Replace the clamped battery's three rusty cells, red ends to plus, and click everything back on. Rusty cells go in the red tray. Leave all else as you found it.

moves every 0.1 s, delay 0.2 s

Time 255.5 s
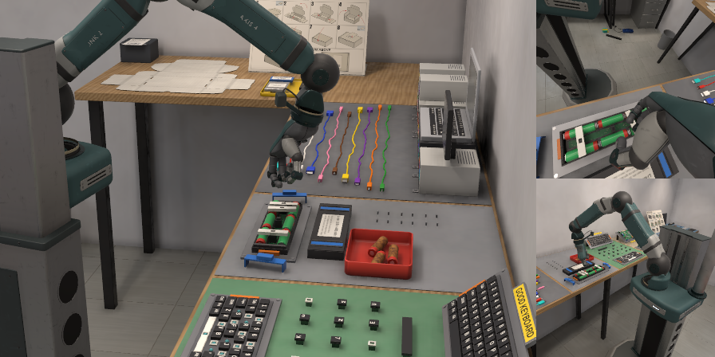C521 R507652632500583444459551575017t517525606i517570608m506543574e447550642

R500498506497542481500
R500500506500543481500
R500501505503544481500
R500503505505544481500
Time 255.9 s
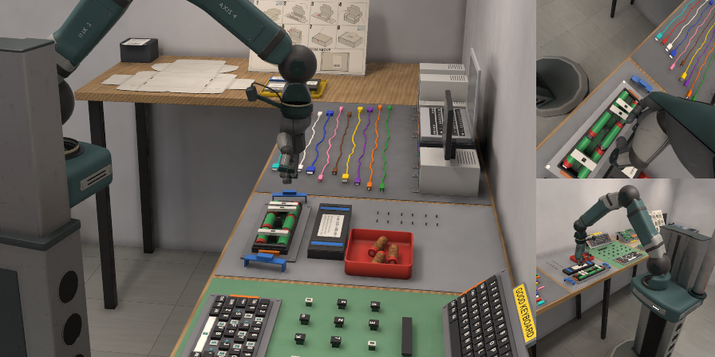C521 R506651634486580442521560577017t517525606i517570608m506543574e439543643

R499504506508543481500
R499504506511543481500
R498504505514542480500
R497505505516541480500
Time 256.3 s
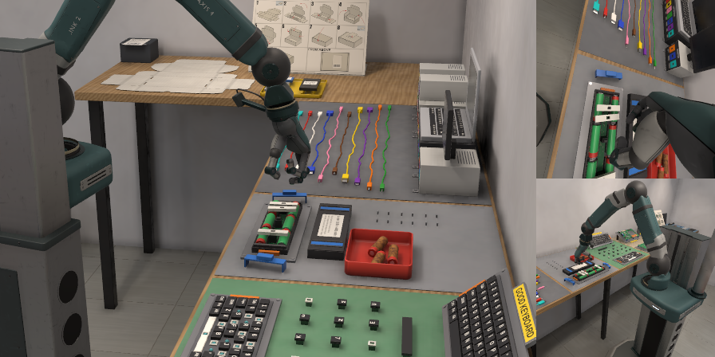C521 R506653637478591465581537545017t517525606i517570608m506543574e428536642

R497506504518539480500
R497507503518533482500
R497510503516526486500
R499513502510516491500
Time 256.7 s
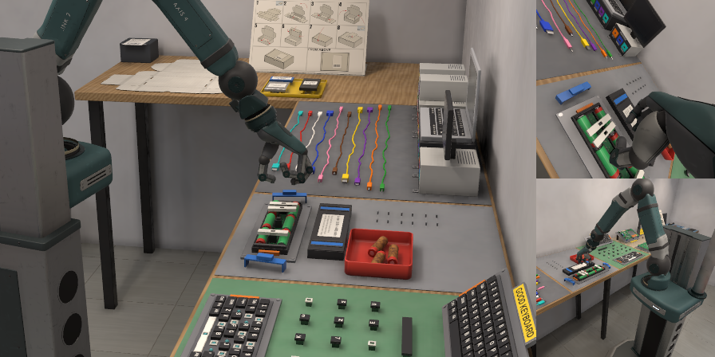C521 R505655640491599493599509504017t517525606i517570608m506543574e424534642

R500515501505507496500
R500511500
hold
R500500500500500499500
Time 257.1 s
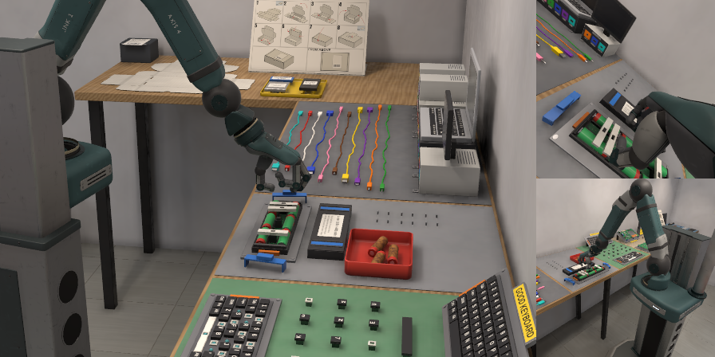C521 R505661641502600506599499485017t517525606i517570608m506543574e426535641

R500500500
hold
hold
Rt500498504i499503506
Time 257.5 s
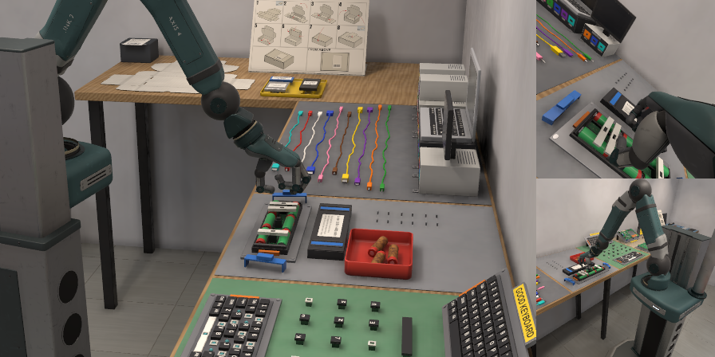C521 R505661641503600506599498485017t517525606i517570608m506543574e426535641

Rt501488513i498514514
Rt502475517i498528516
Rt501468513i499531510
Rt500474504i501521502
Rt497486499i501509499
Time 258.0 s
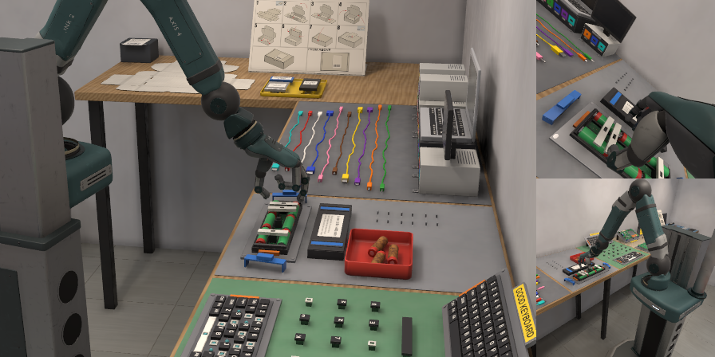C521 R505661641503600506599498485044t518508622i514591624m506543574e426535641

Rt497494499
hold
hold
hold
hold
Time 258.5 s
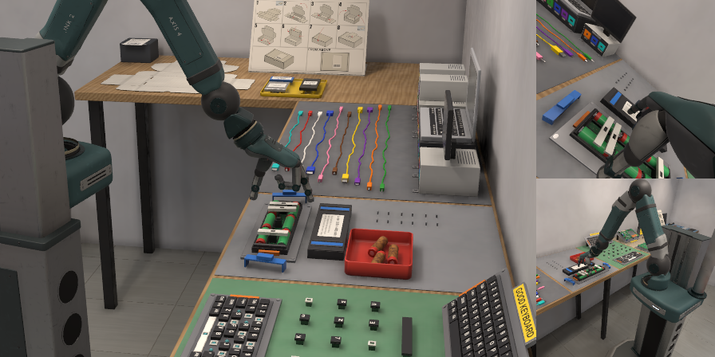C521 R505661641503600506599498485072t515488623i515605624m506543574e426535641

hold
R500502501499498500500t500504501i500496501
R500504501497496501500t500517502i500482502
R500506501495493501500
R500508501495492500500t500514500
R499511502496494500500t500503500i500498500
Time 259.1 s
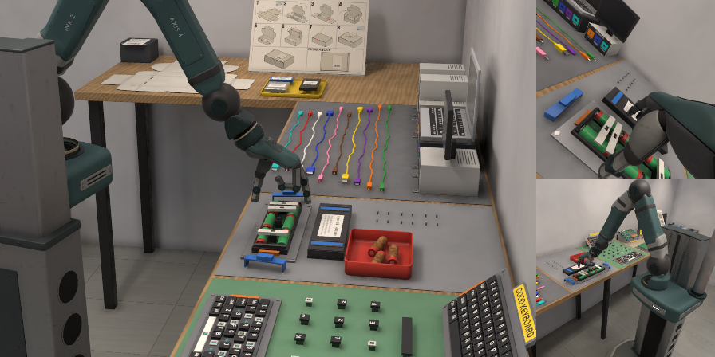C521 R505662641502600503599499490052t515500625i515591626m506543574e428536642

R499513501t500502500i500499500
R500509500
hold
hold
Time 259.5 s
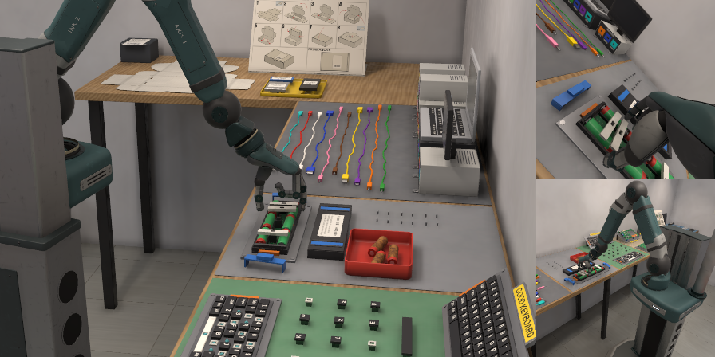C521 R505667641501600499600499495046t515505625i515588626m506543574e431538642

hold
Rt500503500i500496500
hold
Ri500496500
Rt500502500i500496500
Rt500503500i500496500
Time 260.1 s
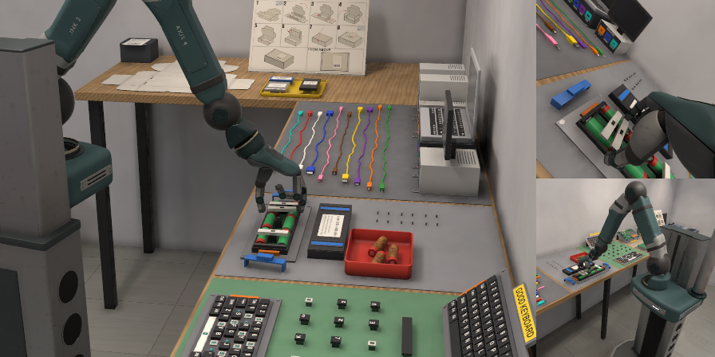C521 R505667641502600499600498495042t515507625i515585626m506543574e431538642

Ri500496500
Rt500503500i500495500
Rt500500499i500498500
Rt500507499i500492499m500500498
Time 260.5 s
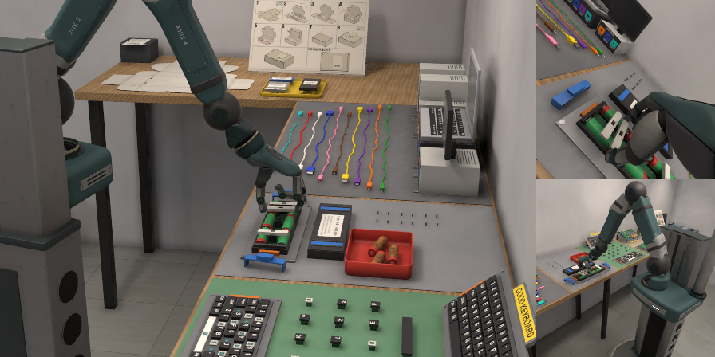C521 R505667641502600499600498495037t515510625i515580626m506543574e431538642

Rt501513499i501487498m500500497
R500499500t501516499i501485498
R500495500t501518498i502483497m500500497
R499490499m500500497
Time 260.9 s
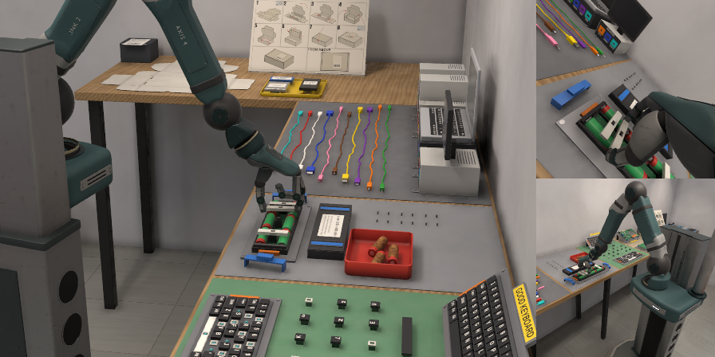C521 R505666641502600499600498495036t515510624i515578625m506543572e431538642

R498488493500502500500m500500497
R498490485500504500500m500500497
R497495476500506500500
R496499471500507500500m500500497
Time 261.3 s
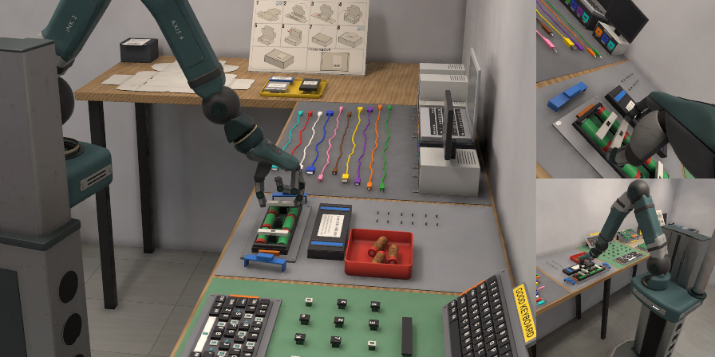C521 R504662639502600499600498493035t515511624i516578625m506543568e427536641

R496503476500506500500
R498505485m500500497
R499504493
hold
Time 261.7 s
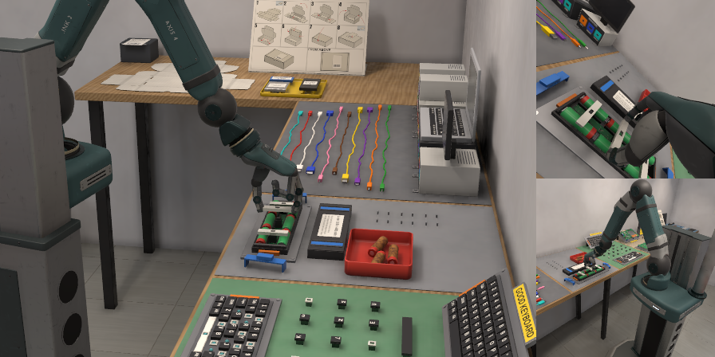C521 R503663630501600499599498485035t515511624i516578625m506543565e427536638

R500500499500500500500m500501499
R500500500
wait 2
R501502500500501500500
R502505499
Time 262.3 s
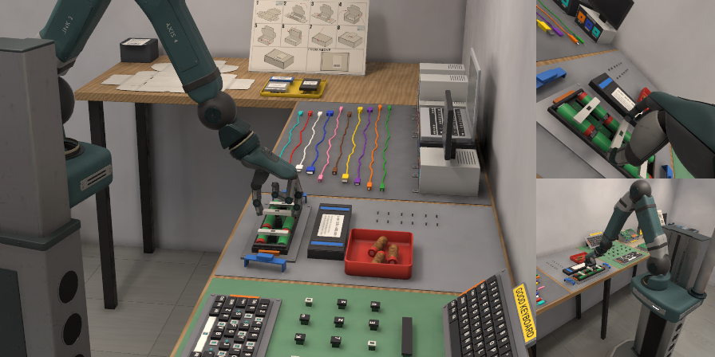C521 R503664629501600499599498485035t515511624i516578625m506544563e428536638

R502507499
R501507500
R500504501500500500500
hold
